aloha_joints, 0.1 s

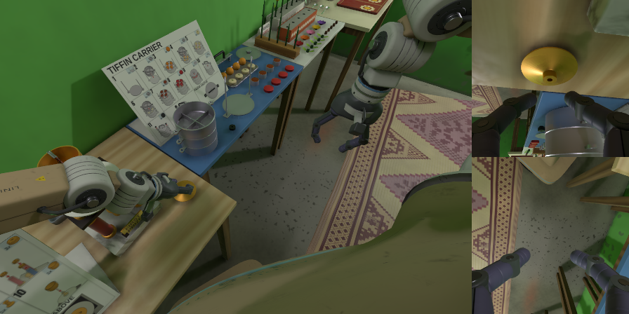R joints 133 77 -124 134 -84 10 108, 270 -403 221, 6 7 -100, 79 61 9, 45, tips 0 -31 146, 0 31 147. L joints 80 3 -118 83 -29 -23 23, 439 -39 57, 36 -43 -83, 76 65 0, 31, tips 0 24 146, 0 -23 147. Torso joints 515. Base. Camera 85 -38 624, 52 -28 -81, -48 -88 0
[1.404, 0.047, -2.051, 1.446, -0.515, -0.404, 0.396, 0.24, 0.000, 0.024, 0.146, 0.000, -0.023, 0.147, 2.315, 1.347, -2.162, 2.344, -1.464, 0.178, 1.877, 0.36, 0.000, -0.031, 0.146, 0.000, 0.031, 0.147, 0.515, 0.000, 0.000, 0.000]

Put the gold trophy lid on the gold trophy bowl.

[1.391, 0.045, -2.059, 1.432, -0.500, -0.404, 0.383, 0.24, 0.000, 0.024, 0.146, 0.000, -0.023, 0.147, 2.314, 1.347, -2.162, 2.344, -1.464, 0.178, 1.878, 0.36, 0.000, -0.031, 0.146, 0.000, 0.031, 0.147, 0.515, 0.000, 0.000, 0.000]
